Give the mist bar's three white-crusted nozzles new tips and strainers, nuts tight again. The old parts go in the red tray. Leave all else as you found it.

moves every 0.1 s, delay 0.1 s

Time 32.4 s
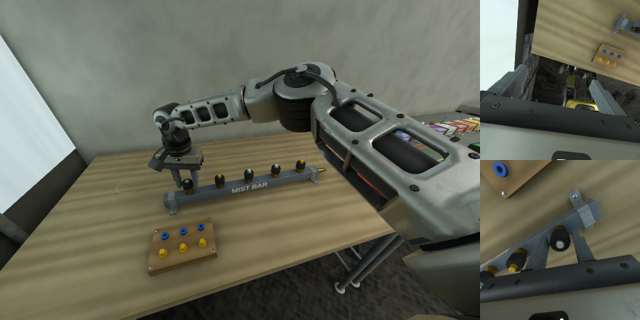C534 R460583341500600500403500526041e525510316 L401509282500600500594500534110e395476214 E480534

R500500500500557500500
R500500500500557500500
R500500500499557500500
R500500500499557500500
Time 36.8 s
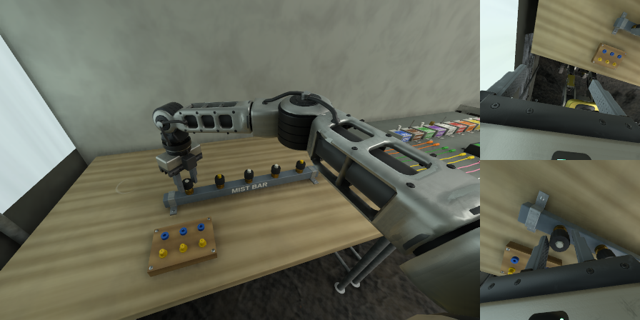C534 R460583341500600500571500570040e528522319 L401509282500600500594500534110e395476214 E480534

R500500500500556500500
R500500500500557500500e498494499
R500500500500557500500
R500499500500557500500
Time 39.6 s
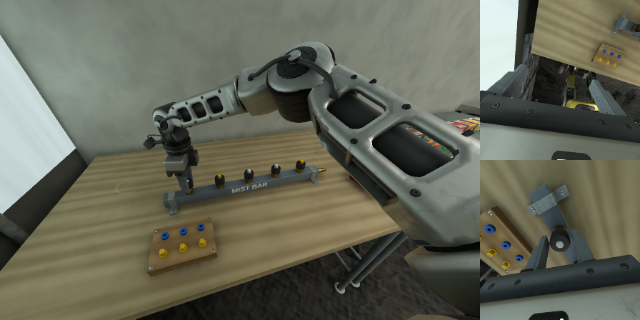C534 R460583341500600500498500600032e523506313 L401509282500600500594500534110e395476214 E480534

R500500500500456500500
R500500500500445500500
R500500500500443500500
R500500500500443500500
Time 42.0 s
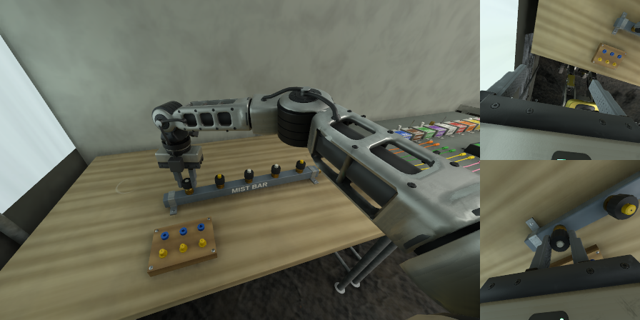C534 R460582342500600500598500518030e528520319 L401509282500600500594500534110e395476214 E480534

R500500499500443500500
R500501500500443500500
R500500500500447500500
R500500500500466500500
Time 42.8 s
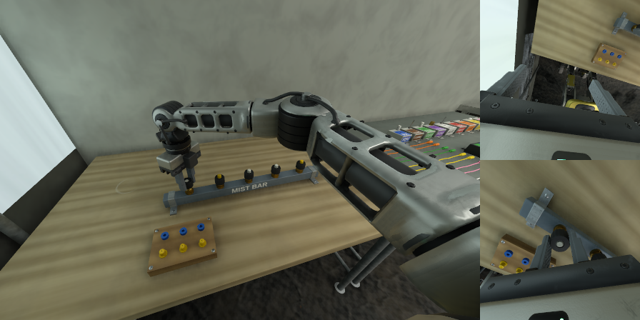C534 R460582342500600500545500589030e529522319 L401509282500600500594500534110e395476214 E480534

R500484499500505500500
R500479500500506500500
R501480500500507500500
R507483497500509500500e508485500
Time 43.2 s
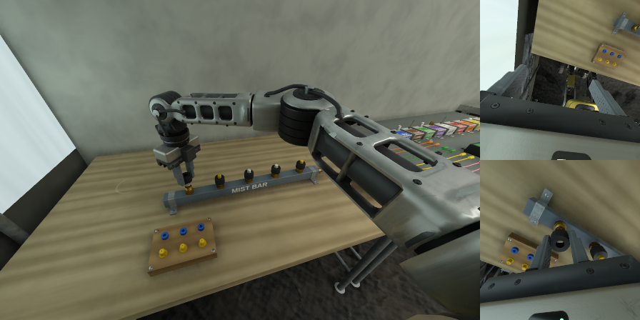C534 R460574341500600500552500586030e529518319 L401509282500600500594500534110e395476214 E480534

R515490493500512500500e518488503
R527504487500514500500
R537518482499515500500
R541525480499516500500
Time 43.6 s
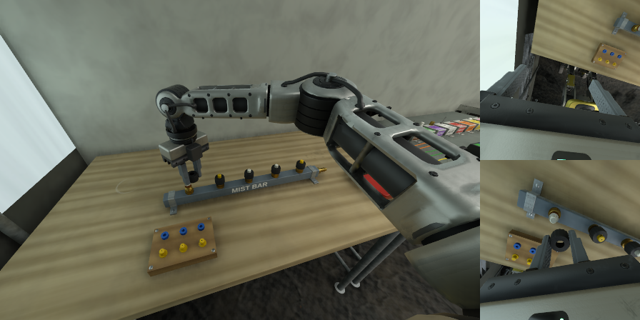C534 R470575336500600501567500574030e541516321 L401509282500600500594500534110e395476214 E480534

R541527480499517500500
R540528480499517499500
R538529481500516499500
R527529486500514500500
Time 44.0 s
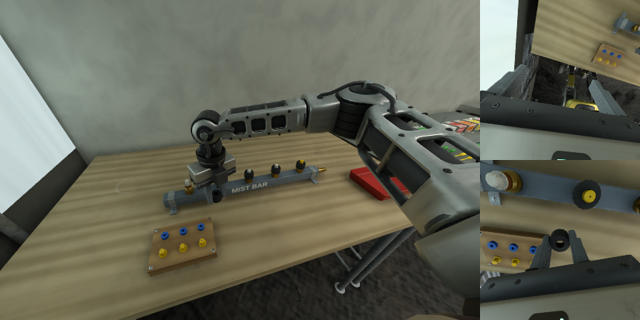C534 R487587328500600500583500555030e558519322 L401508282500600500594500534110e395476214 E480534

R516528491500511500500
R507524496499507500500
R502518499
R500511501
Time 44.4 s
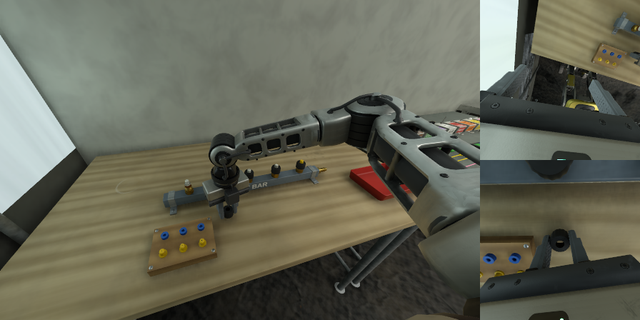C534 R492597325500600500589501546030e562524323 L401509282500600500594500534110e395476214 E480534

R499505501501500500516
hold
hold
R500500500
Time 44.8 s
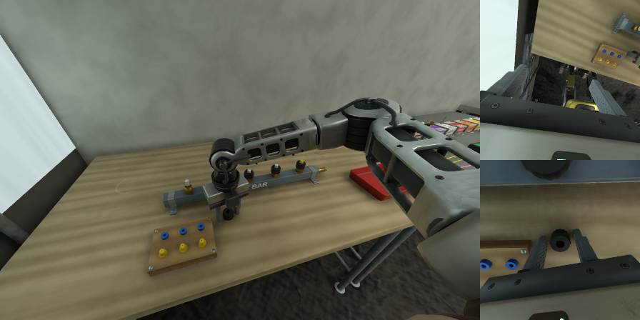C534 R491599326500600500589500546046e561525323 L401509282500600500594500534110e395476214 E480534

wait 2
R500493500
R500486500500502500500e501490499
R500480500500503500500e500488499
R499477500499503500486e499488499
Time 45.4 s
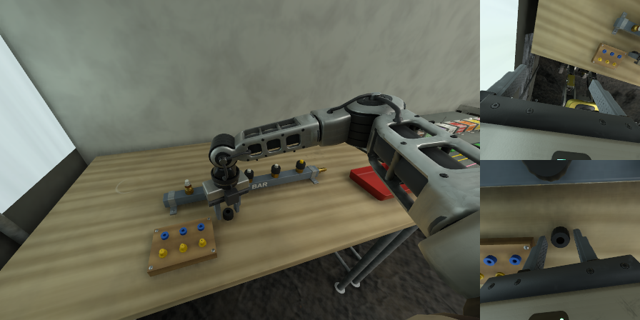C534 R491594326500600501590500544046e562522322 L401509282500600500594500534110e395476214 E480534

R492474504499504500500e494487499
R482472510500506500500
R470474515500506500500
R463478518500506500500
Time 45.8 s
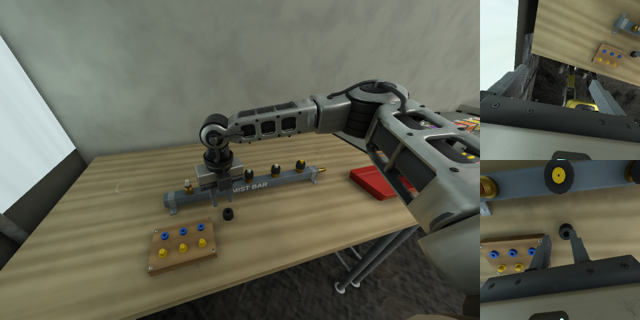C534 R484583329500600500593500537032e555517322 L401509282500600500594500534110e394476214 E480534

R460481520500507500500
R459481520500507500500
R461483519501506500500
R465488517501505500500
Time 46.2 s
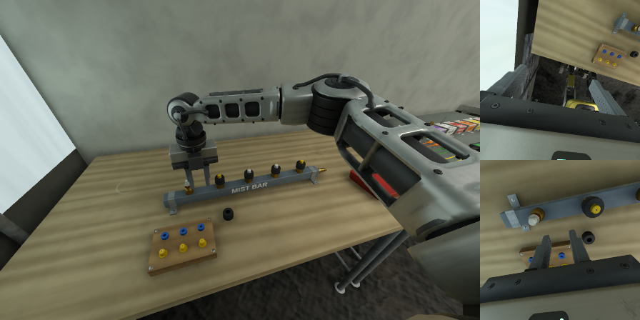C534 R467575338500600500596500528032e537515321 L401509282500600500594500534110e395476214 E480534

R475497513501505500500
R485504508500504500500
R494505504
hold
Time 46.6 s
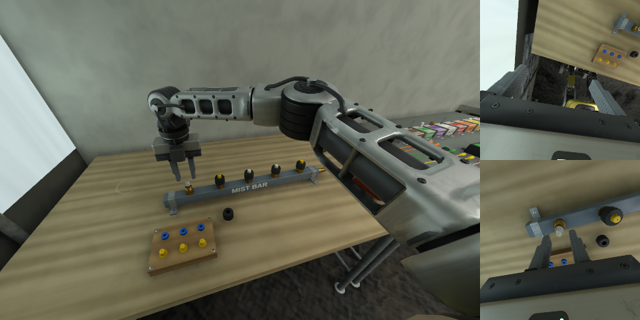C534 R460575341500600499597500523032e528517319 L401509282500600500594500534110e395476214 E480534

hold
hold
R500507501
R500514501
R500517500
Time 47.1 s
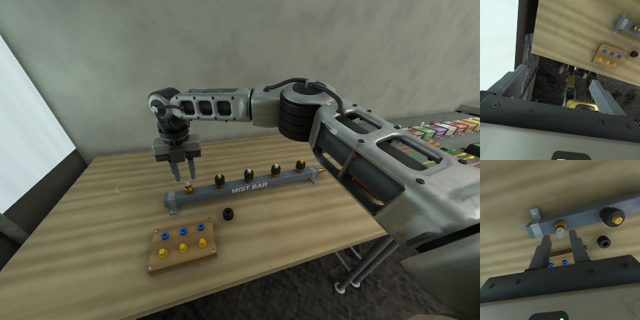C534 R460577342500600500597500523032e528518319 L401509282500600500594500534110e395476214 E480534

R500515500
R500510500
R500505500
hold
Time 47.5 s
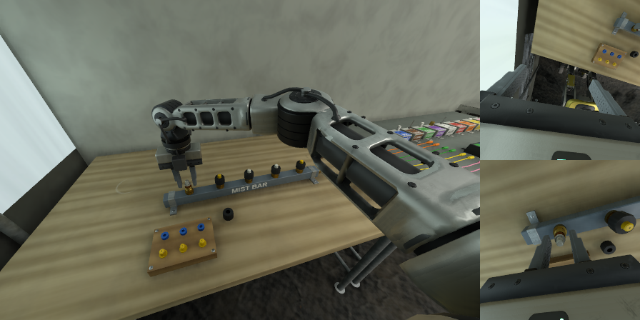C534 R460582342500600500597500523032e528520319 L401509282500600500594500534110e395476214 E480534

hold
R500500500500500500478
hold
hold
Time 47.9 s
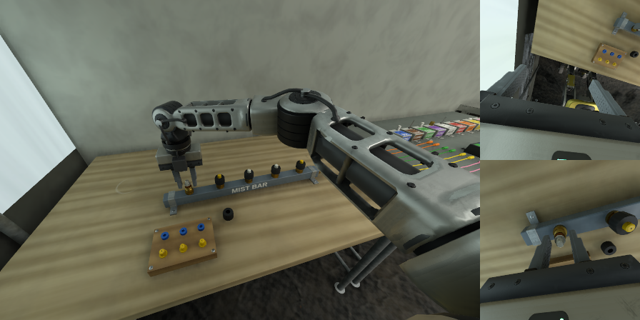C534 R460582342500600500597500523017e528521319 L401509282500600500594500534110e395476214 E480534

hold
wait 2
R500492500500501500504
R500483500500502500500
R500478500500502500500
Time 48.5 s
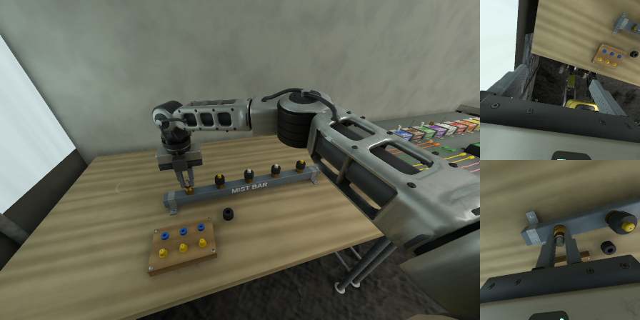C534 R460580342500600500598500522017e528519319 L401509282500600500594500534110e395476214 E480534

R502478500500502500500
R510479501501503500500
R522481503503504501500
R538489504503505501500
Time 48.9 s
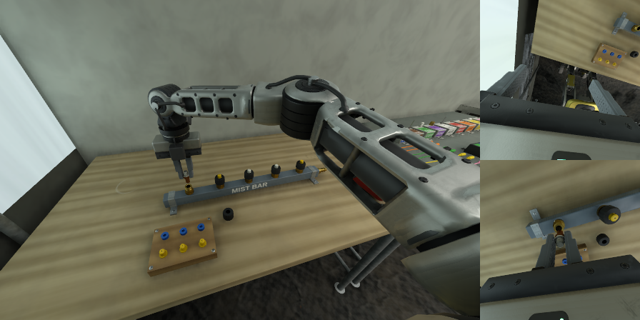C534 R463571342500600501598500518017e534514320 L401509282500600500594500534110e395476214 E480534

R550496506503505500500e551490506
R555500506503505500500e555493503
R556500506503506500500e555495499
R556500506503506500500e554497495
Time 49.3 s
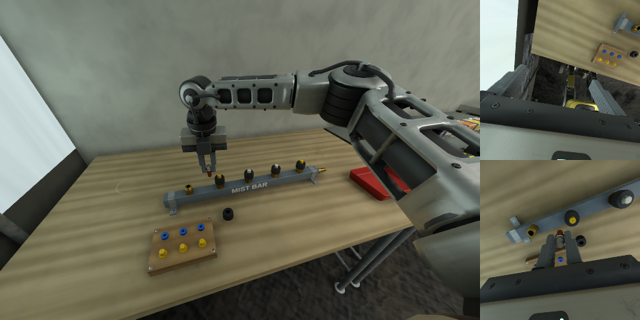C534 R483569344499600507599500511017e556511321 L401509282500600500594500534110e395476214 E480534

R556500506503505500500
R556500506503505500500
R556500506503506499500
R556500506504506499500
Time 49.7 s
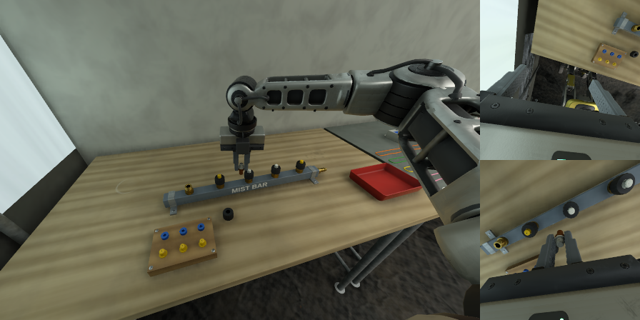C534 R507569347499599511600501502017e579512316 L401509282500600500594500534110e394476214 E480534

R556500506504505499500
R556501507503505500500e543507476
R556502507503506500500e540509474
R555503506504506499500e538512472
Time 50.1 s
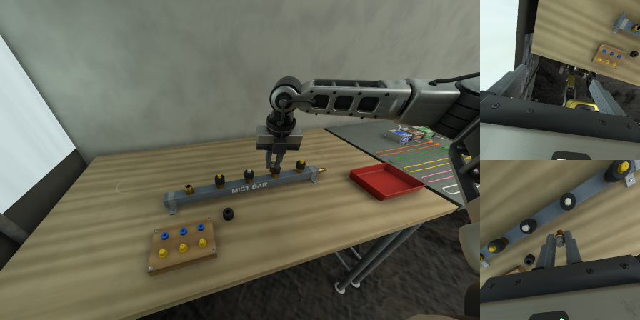C534 R531569349500599517600501494017e597515306 L401509282500600500594500534110e394476214 E480534

R556504506504505499500e534514471
R556505506503505499500e531514470
R556506506503506499500
R556506506504506499500
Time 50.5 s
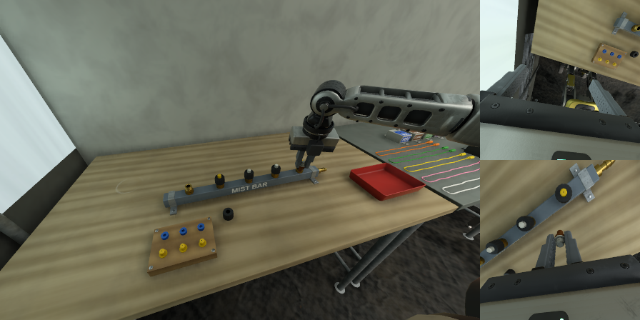C534 R555571352503598522599500486017e611521293 L401509282500600500594500534110e394476214 E480534

R556506506504506499500
R556505506504505499500
R555505506503505499500
R556506506503506499500
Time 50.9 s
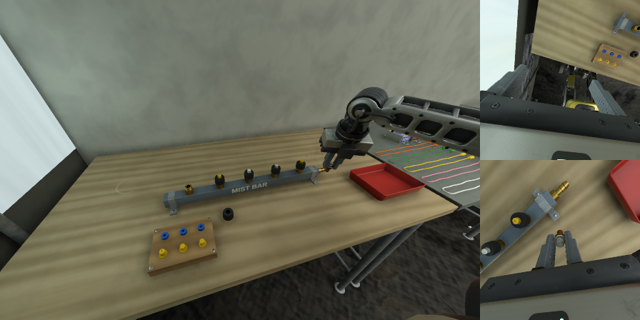C534 R579574354505596527598501479017e619528280 L401509282500600500594500534110e394476214 E480534

R556506507504506498500
R556506506504506498500
R556506506504506499500
R554505506503505499500e503509486
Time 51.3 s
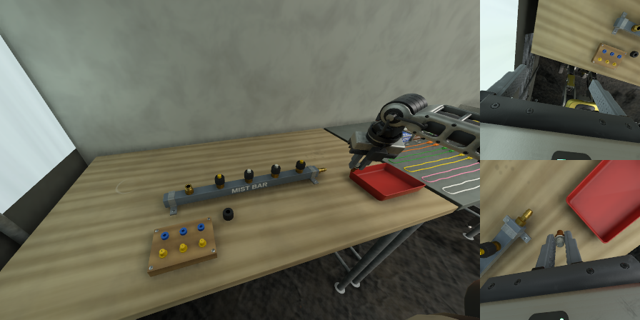C534 R603576357509595531595500470017e622532271 L401509282500600500594500534110e394476214 E480534

R549505505503505498500
R535508504503504498500
R520511502502503499500
R508507501
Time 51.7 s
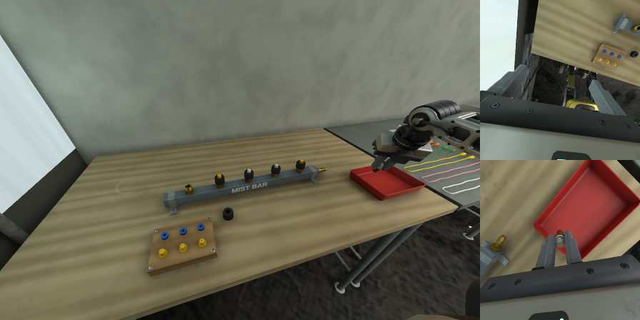C534 R621579358513593534593500464017e623534268 L401509282500600500594500534110e395476214 E480534

hold
R500500500
hold
R500501499
R501505495
R503510491
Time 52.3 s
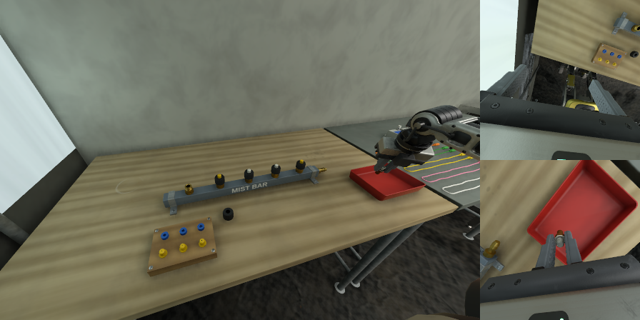C534 R622581358513593534593500464017e623534267 L401509282500600500594500534110e395476214 E480534

R504518490
R503524493
R501523496
R500516499
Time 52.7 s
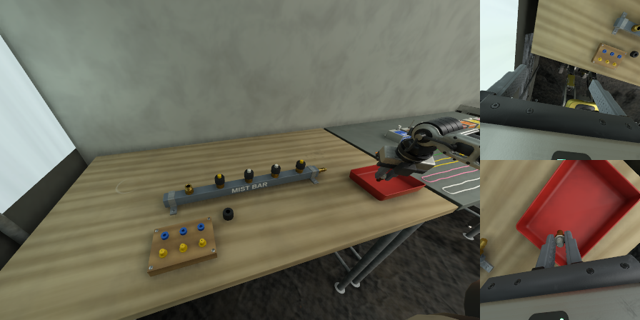C534 R623589355514593534593500463017e624535264 L401509282500600500594500534110e395476214 E480534

R500508500
hold
hold
hold
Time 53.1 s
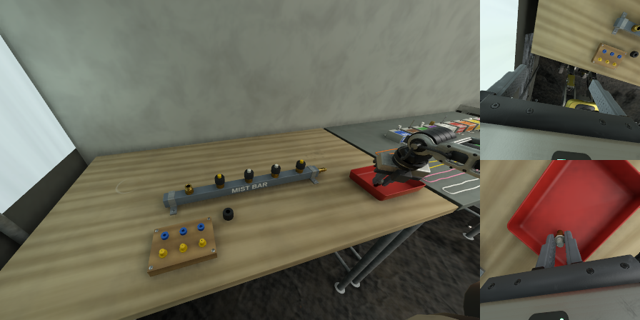C534 R623592355513593534593500464017e624535264 L401509282500600500594500534110e395476214 E480534

R500500500500500500512
hold
hold
hold
R500497500
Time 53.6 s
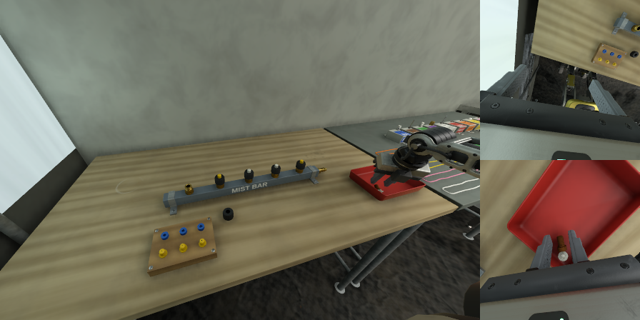C534 R623592355513593534593500463029e624535264 L401509282500600500594500534110e395476214 E480534

R500491500500499500500
R499484500500498500500e500504497
R499479500500498500500
R492478497499497500497
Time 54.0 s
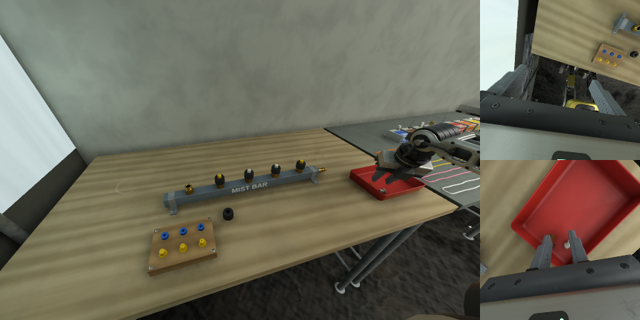C534 R623587355513593535594500465029e624536264 L401509282500600500594500534110e395476214 E480534

R479480492498495501500
R464486488497494501500
R453495484496494501500
R448500481496494501500e499501503
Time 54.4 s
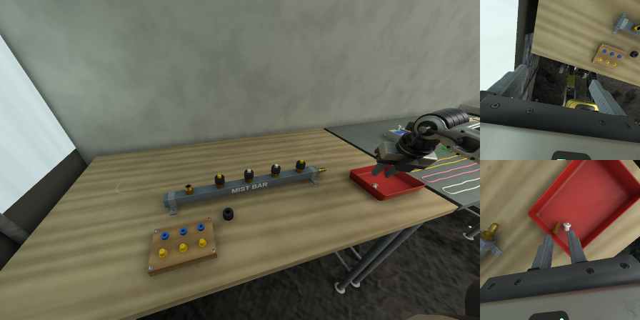C534 R612580351510594533596500472026e624536263 L401509282500600500594500534110e395476214 E480534

R446501480496494501500e499500505
R446501480496494501500e498498509
R446502481496494501500
R446502481496494501500
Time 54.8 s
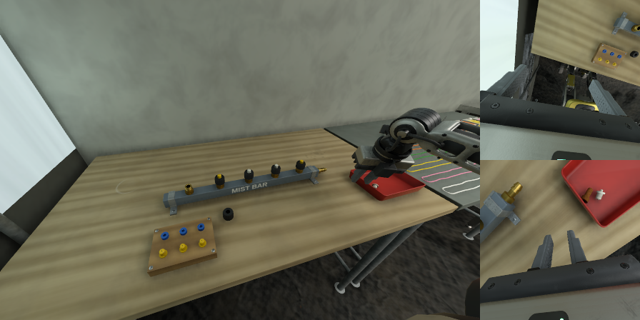C534 R589581343506596528598499481026e623535267 L401509282500600500594500534110e394476214 E480534

R446502480496494501500
R446501480496493501500
R446501481496493501500
R446501481496494501500
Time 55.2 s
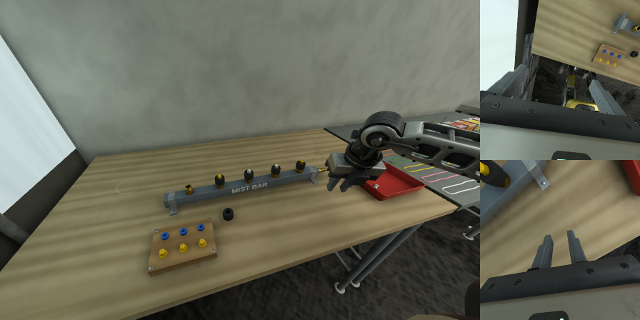C534 R566581334503597523599499490026e620530278 L401509282500600500594500534110e394476214 E480534

R446502480496494501500
R446501480496494501500
R447501480496494501500e468479541
R447501481496494501500
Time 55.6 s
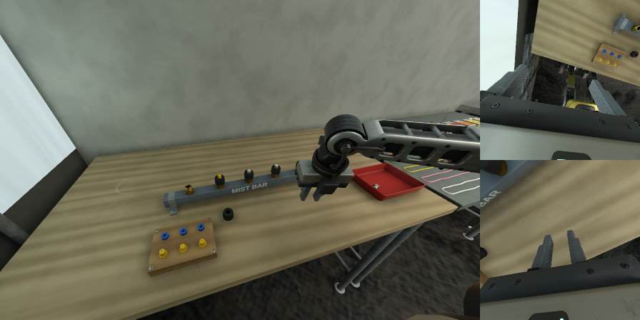C534 R543582326501598518600500499026e609522295 L401509282500600500594500534110e394477214 E480534

R447501481496494500500
R446501480495493500500
R446501481496493500500
R447501481496494500500e446489529
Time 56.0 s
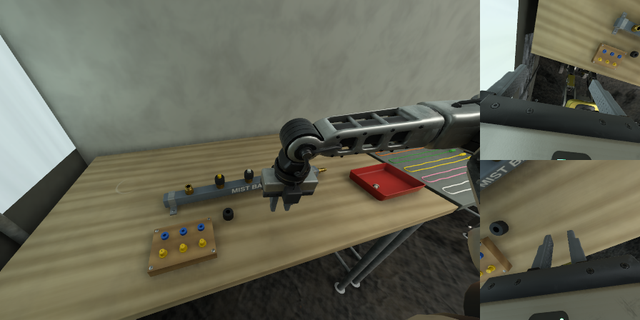C534 R521582318500599511600499508026e589516312 L401509282500600500594500534110e395476214 E480534

R447501480496494500500e443490524
R446501480496494500500e443495520
R446501480496493500500e443498515
R448501481496493500500e443499509
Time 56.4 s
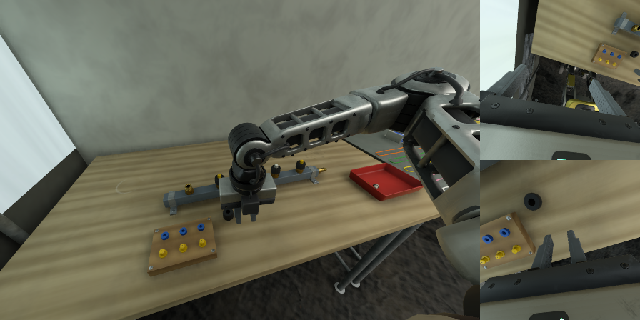C534 R498583309500600506599499517026e564513320 L401509282500600500594500534110e395476214 E480534

R450501482497494500500
R459503485497495500500
R474508490497496500500
R488508495
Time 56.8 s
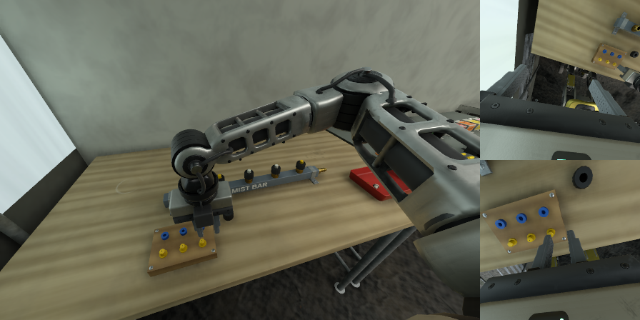C534 R479584302501600501597499525026e546515322 L401509282500600500594500534110e395476214 E480534

R496505498
hold
hold
hold
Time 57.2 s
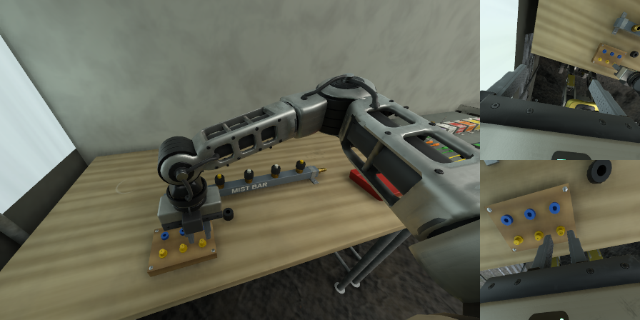C534 R477586302500600500597500526026e544515322 L401509282500600500594500534110e395476214 E480534

R501505501
R501511501
R501514500
R501512500
R501508500
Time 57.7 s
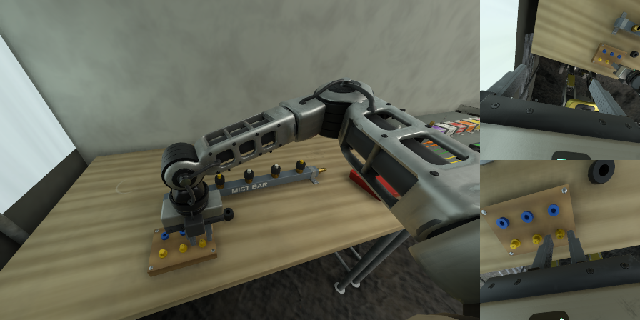C534 R477590302500600500597500526026e544518322 L401509282500600500594500534110e394476214 E480534

R500504500
hold
hold
R500500500500500500481
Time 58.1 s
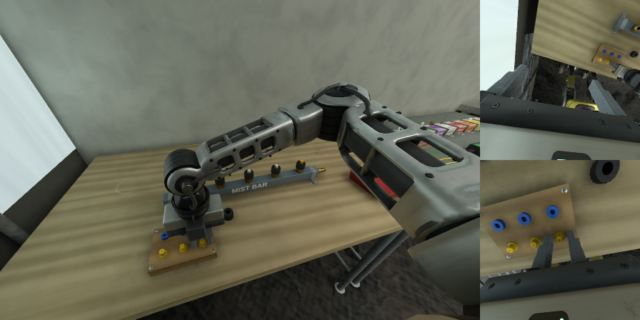C534 R477592302500600500597500526026e544519322 L401509282500600500594500534110e395476214 E480534

hold
hold
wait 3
R500494500
R500488501
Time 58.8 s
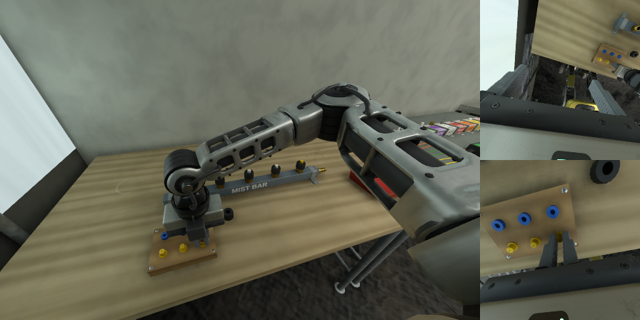C534 R477591302500600500597500526011e544518322 L401509282500600500594500534110e394476214 E480534

R499485505
R497486511
R495491518
R494498522
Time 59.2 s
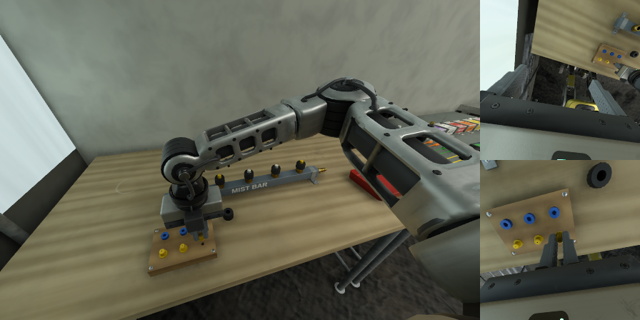C534 R477586305500600500597500526011e545516322 L401509282500600500594500534110e394476214 E480534

R495503519
R496506514
R498507507
R499507502
